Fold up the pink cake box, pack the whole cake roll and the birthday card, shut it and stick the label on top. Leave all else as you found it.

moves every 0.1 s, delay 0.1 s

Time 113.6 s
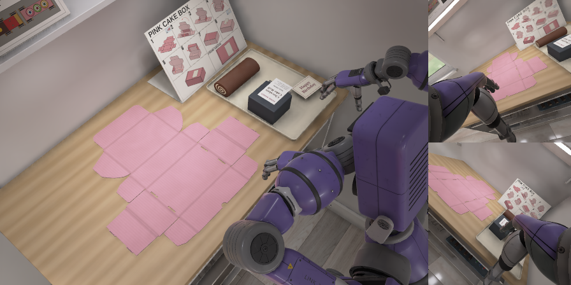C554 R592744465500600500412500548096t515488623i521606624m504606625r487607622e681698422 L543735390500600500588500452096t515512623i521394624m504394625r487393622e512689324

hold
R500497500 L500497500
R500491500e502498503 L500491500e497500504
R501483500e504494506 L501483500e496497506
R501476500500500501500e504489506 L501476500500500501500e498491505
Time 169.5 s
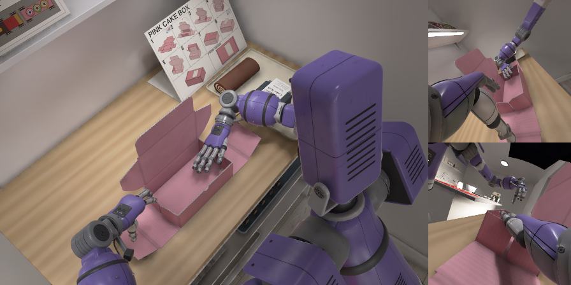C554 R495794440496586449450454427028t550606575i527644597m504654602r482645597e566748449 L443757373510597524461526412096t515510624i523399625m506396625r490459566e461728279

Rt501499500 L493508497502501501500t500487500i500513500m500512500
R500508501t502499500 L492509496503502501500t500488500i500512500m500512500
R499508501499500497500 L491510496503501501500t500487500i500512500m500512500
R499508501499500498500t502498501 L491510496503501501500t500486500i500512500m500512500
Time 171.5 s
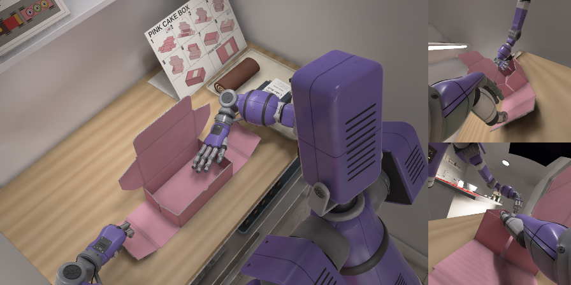C554 R494794440495587450451455426029t552605574i527644597m504654602r482645597e566748449 L427774363507590544451541423026t515473624i523432625m506433625r490459566e464736279

L491509496503501501500
Rt498500501 L491510496503501501500
L492511496502501501500
L494514499502501501500
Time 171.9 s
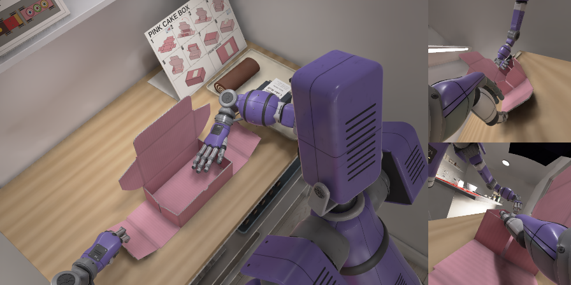C554 R494794440495587450451455426028t551605574i527644597m504654602r482645597e566748449 L424778361506588548449544426026t515473624i523432625m506433625r490459566e464738281

Rt500499500 L497520502
L501523504
L502521504500500500500
Rt501500501 L501515503
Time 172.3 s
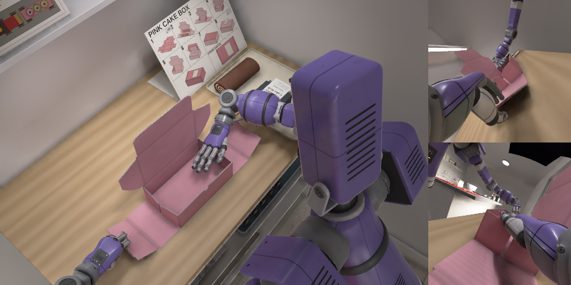C554 R494794440495587450451455426029t551605574i527644597m504654602r482645597e566748449 L424786362506587549448545427026t515473624i523432625m506433625r490459566e465742284

Le499500501
Rt501499501 L500503501
Rt499500501 Li500501500
Rt497500501
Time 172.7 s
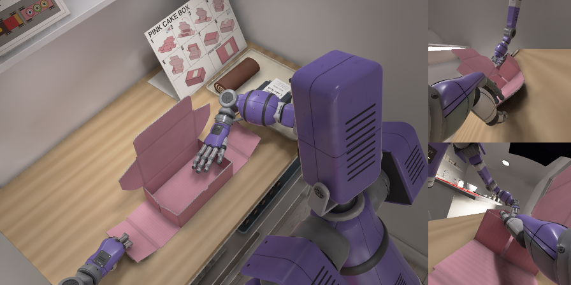C554 R494794440495587450451455426029t552605574i527644597m504654602r482645597e566748449 L424789362506587549448545427026t515473624i523432625m506433625r490459566e465743285

Rt499500501
L499501501
hold
L501501504
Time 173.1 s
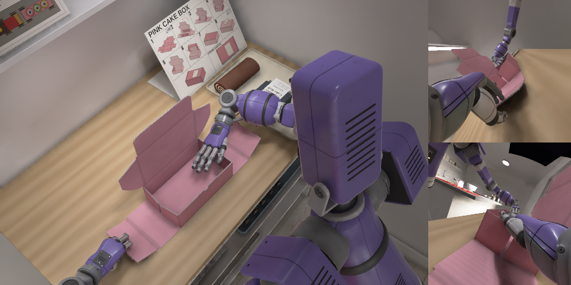C554 R494794440495587450451455426028t552605574i527644597m504654602r482645597e566748449 L424789362506587549448545427026t515473624i523433625m506433625r490459566e465743285

L504500507t500499500i500501500m500502500
L508500510t500496500i500505500m500505500
L509500511
L508499509501501499500t500496500i500505500m500505500
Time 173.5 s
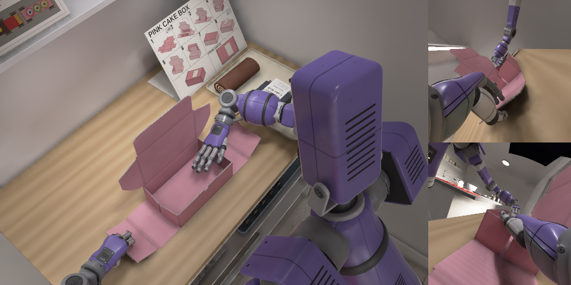C554 R494794440495587450451455426028t552605574i527644597m504654602r482645597e566748449 L427789365506587549448545427021t515471624i523435625m506436625r490459566e465743284

L504496505502502498500t500496500i500505500m500505500
L501495503i500505500m500505500
L500495502501501498500t500496500i500505500m500505500
L501495502501501498500t500496500i500505500m500505500
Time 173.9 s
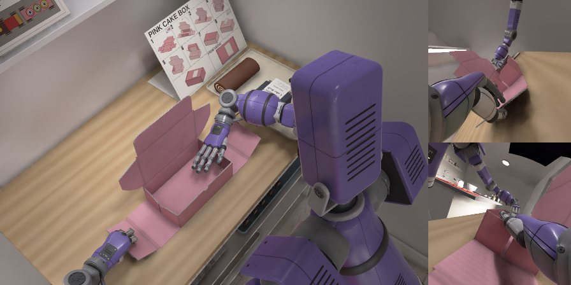C554 R494794440495587450451455426028t552605574i527644597m504654602r482645597e566748449 L429787367509586551448547429011t515467624i523442625m506442625r490459566e465744285

L502495503t500496500i500505500m500505500
L503495505t500496500i500506500m500505500
L503496505t500499500i500503500m500501500
L504496506t500494498i499502498m500502498r500500499
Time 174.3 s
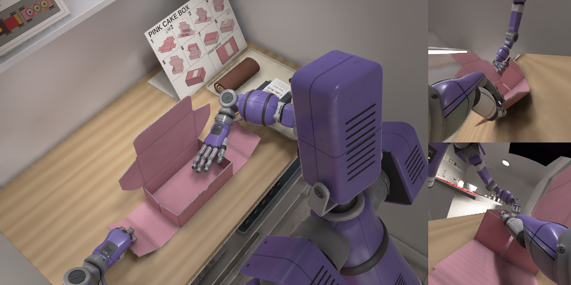C554 R494794440495587450451455426028t552605574i527644597m504654602r482645597e566748449 L430784368510585551448549430002t515465625i524447626m506447626r490459566e465743285

L504495507499500500500t501489496i499503498m500503497r500500497
L507490510496501501500t501487495i499503498m500504497
L510484515492501503500i499504498r500500497
L513480519489501504500i499505498m499506498r500500497
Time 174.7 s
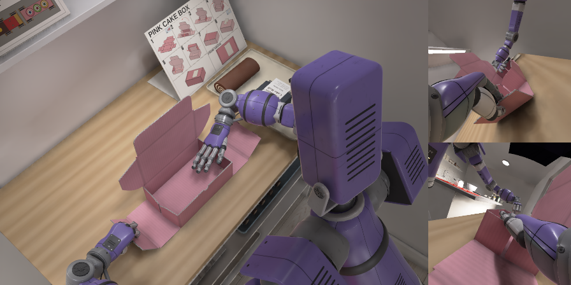C554 R494794440495587450451455426028t552605574i527644597m504654602r482645597e566748449 L432781371510587548447545428000t515461623i523448625m507447624r490459563e465742284

L515478521487501504500
Rt498500501 L515478521486502504500t502490497r500499497e488482511
L515477522485502504500i499503499r500499497
L516478523486502504500
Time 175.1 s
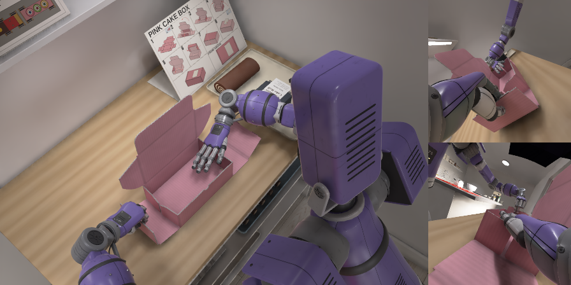C554 R494794440495587450451454426028t552605574i527644597m504654602r482645597e566748449 L439772379504595530443527422000t514462623i523449624m506447625r490459560e461736286

Rt500499501 L517481523488503503500m500507496r500499497
L518483524489503503500
Rt499499501 L518485525489503502500
Rt499500501 L519489526491504501500
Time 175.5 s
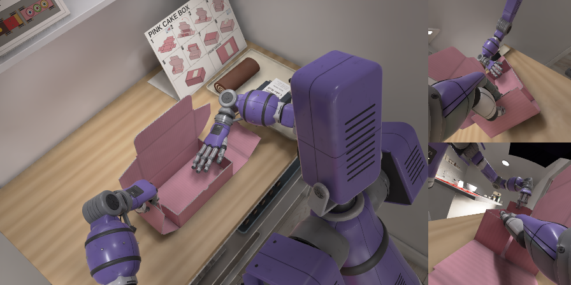C554 R494794440495587450451454426029t552605574i527644597m504654602r482645597e566748449 L446764387500599512439509421000t514462624i523448625m507447625r490458556e456731296

Rt500500501 L520493526493504500500t502491497m499506497r500499500
L519496525495503500500t501496499i500502499m500502499
L517498523496503500500t499500500i500501500m500499500r500501500
Rt498500501 L510500515497502500500t500501500i500500499r500501500
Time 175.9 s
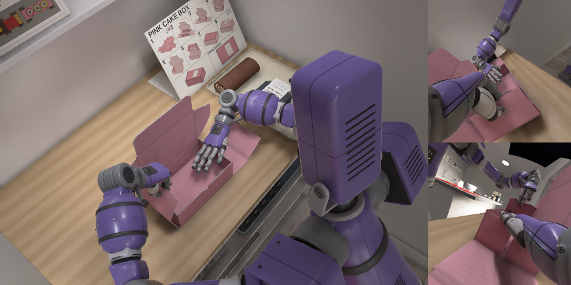C554 R494794440495587450451455426029t552605574i527644597m504654602r482645597e566748449 L454761397499600502435501424001t515463624i523446625m507447625r490457556e454729309

L502501505t500501500i499500500m500498500e499496505
L495501497500500499500t500501499i499499499m500497500
L493501494t500503500i500495500m500495500r500500501
Rt501499501 L492501492501500499500t500510500i500487500m500488500r500501505
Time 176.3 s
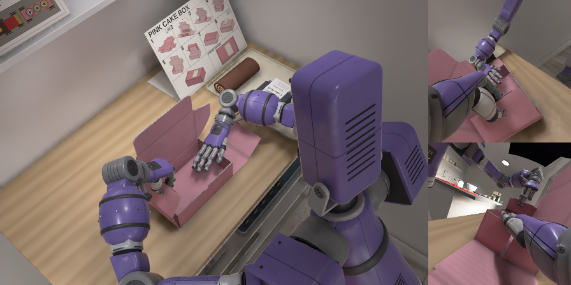C554 R494794440495587450451455426028t551605574i527644597m504654602r482645597e566748449 L455761398499600500434500425006t515466624i523445625m507444625r490458556e454728313

L491499491503500499500t500512500
L489496489506499497500t501511500i500492500r500501506
L487494487509498495500t501507499r500501505
L484490483512497493500t501503500i501500500
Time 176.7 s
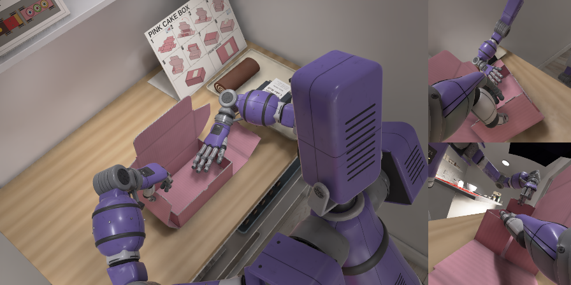C554 R494794440495587450451454426029t552605575i527644597m504654602r482645597e566748449 L452759394502600507435506425031t515479624i523433625m507433625r490459562e454728308

L481487479514497492500t500499500r500500503
L476486474515498492500t500496500
L473489470515498492500t500495500
L470497465515497493500t500496500e508503471
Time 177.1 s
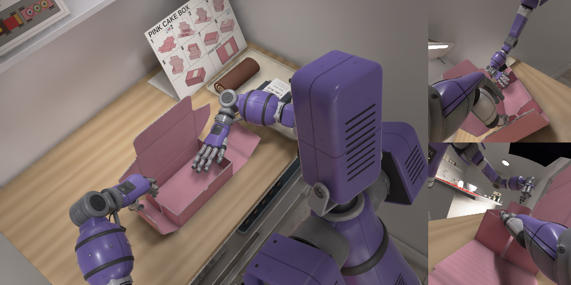C554 R494794440495587450451454426029t552605575i527644597m504654602r482645597e566748449 L444753385513595527439529426030t515478624i524433625m507433625r490460566e456730297

Rt499500500 L467507462515496495500t500496500e509504473
L468517464514497496500
L472526468513498495500
L481536477510499495500
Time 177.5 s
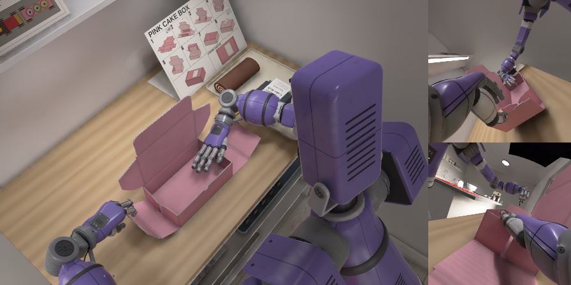C554 R494794440495587450451455426028t551605574i527644597m504654602r482645597e565748449 L431757370518586548446549432026t516474624i524433625m507433625r490459566e460733286

L488542486509501495500
L493539493507501496500
L495530496504501497500
L497517498502501498500
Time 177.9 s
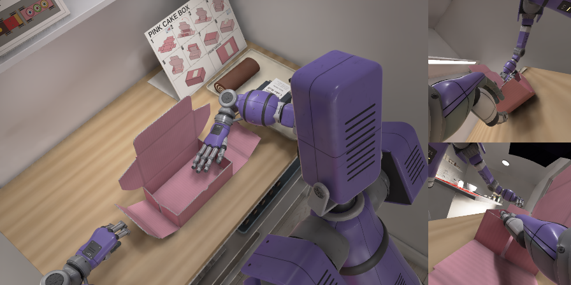C554 R494794440495587450451455426028t551605574i527644597m504654602r482645597e566748449 L426772364524578558449561439026t516474624i524433625m507433625r490459566e462741289

hold
hold
hold
L503504505
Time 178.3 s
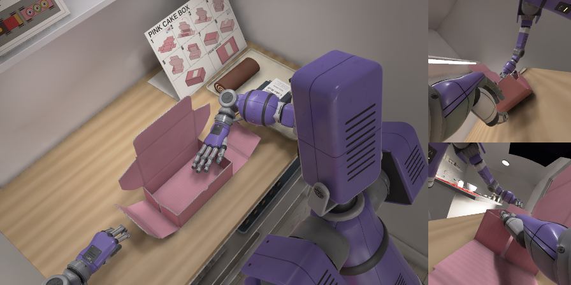C554 R494794440495587450451455426028t551605574i527644597m504654602r482645597e566748449 L426775364525577559450563440026t516474624i524433625m507433625r490459566e462742292

L506507510500501499500
Rt500499501 L511511517500502497500e501505506
L515512521500502497500
L516510521500502498500
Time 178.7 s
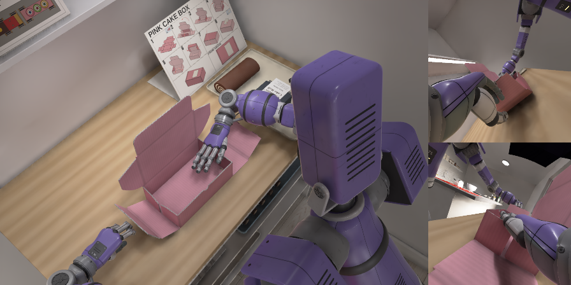C554 R494794440495587450451454426028t551605574i527644597m504654602r482645597e566748449 L430778369528576559450564441026t516474624i524433625m507433625r490459566e462744293

Rt501499502 L514505519500502498500
Rt502499502 L514497519499502498500
Rt501499501 L515491520497503498500
Rt499500501 L516487522497505497500
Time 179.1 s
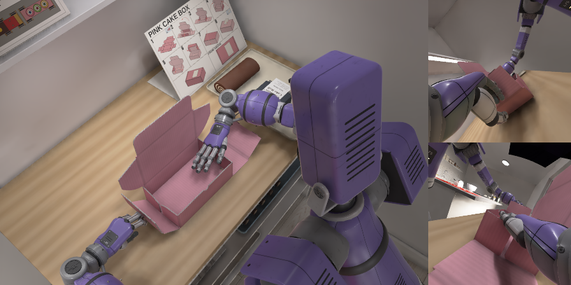C554 R494794440495587450451455426029t552604575i527644597m504654602r482645597e566748449 L436778376532576557450565442026t516474624i524433625m507433625r490459566e463747295

L517488524496506496500
L518492526496505496500m499499500
Rt499500500 L519495526497504496500e497499514
L520499525498503498500m500499500
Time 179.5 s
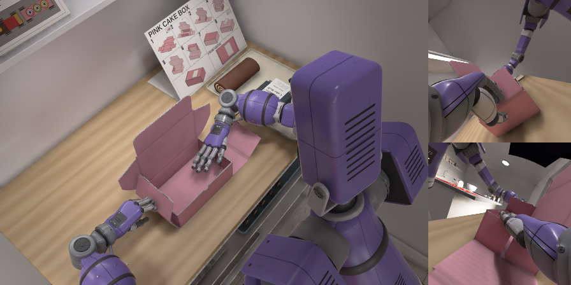C554 R494794440495587450451455426029t552605575i527644597m504654602r482645597e566748449 L445774386540577550449564443025t516474624i524434625m506433625r490459566e462746300

L518502523497501501500
L515504519494500504500i500498501
L511505514491500508500i500495502m500499501
L507507510487500511500i500494502
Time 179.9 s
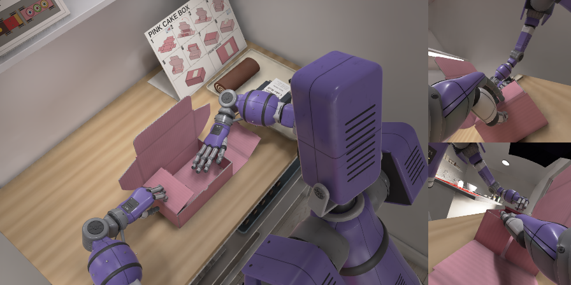C554 R494794440495587450451455426028t550605574i527644597m504654602r482645597e565748449 L451773394539581544446559439025t516474624i524434625m506432625r490459566e462746303

L504506507485500513500i500498501
L502507505485500513500i500501500
L502508503485500513500
L501510503484500513500e493485506
